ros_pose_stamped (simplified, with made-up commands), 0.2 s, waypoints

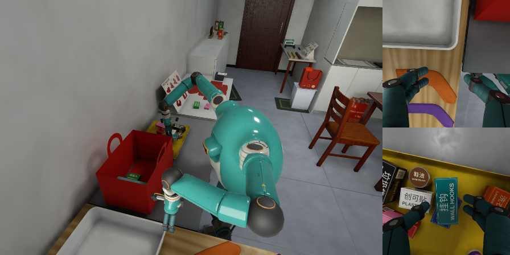R 343 -441 93, -17 2 -99, 14 99 0, 64, tips 0 -41 146, 12 40 147, -12 40 147. L 385 322 231, 0 0 -100, -40 -92 0, 68, tips 0 43 146, 12 -42 147, -12 -42 147. Base. Camera 410 779 986, -15 -81 -57, -99 16 3
right_pose: {position: {x: 0.3434, y: -0.4410, z: 0.0927}, orientation: {x: -0.072, y: -0.994, z: -0.006, w: 0.084}}
right_gripper: {position: 0.0643}
right_thumb: {thumb_x: 0.0000, thumb_y: -0.0410, thumb_z: 0.1457}
right_index: {index_x: 0.0115, index_y: 0.0404, index_z: 0.1468}
right_middle: {middle_x: -0.0115, middle_y: 0.0404, middle_z: 0.1468}
left_pose: {position: {x: 0.3848, y: 0.3219, z: 0.2313}, orientation: {x: 0.979, y: -0.204, z: 0.003, w: 0.001}}
left_gripper: {position: 0.0677}
left_thumb: {thumb_x: 0.0000, thumb_y: 0.0429, thumb_z: 0.1456}
left_index: {index_x: 0.0115, index_y: -0.0420, index_z: 0.1466}
left_middle: {middle_x: -0.0115, middle_y: -0.0419, middle_z: 0.1465}
base: {forward: 0.0000, left: 0.0000, turn_left: 0.000}

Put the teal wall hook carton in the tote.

right_pose: {position: {x: 0.3447, y: -0.4405, z: 0.0721}, orientation: {x: -0.077, y: -0.994, z: 0.001, w: 0.083}}
right_thumb: {thumb_x: 0.0000, thumb_y: -0.0407, thumb_z: 0.1456}
right_index: {index_x: 0.0115, index_y: 0.0411, index_z: 0.1468}
right_middle: {middle_x: -0.0115, middle_y: 0.0411, middle_z: 0.1468}
left_pose: {position: {x: 0.3849, y: 0.3219, z: 0.2311}, orientation: {x: 0.979, y: -0.204, z: 0.002, w: 0.001}}
left_gripper: {position: 0.0681}
left_thumb: {thumb_x: 0.0000, thumb_y: 0.0434, thumb_z: 0.1452}
left_index: {index_x: 0.0115, index_y: -0.0419, index_z: 0.1466}
base: {forward: -0.0001, left: -0.0001, turn_left: 0.000}
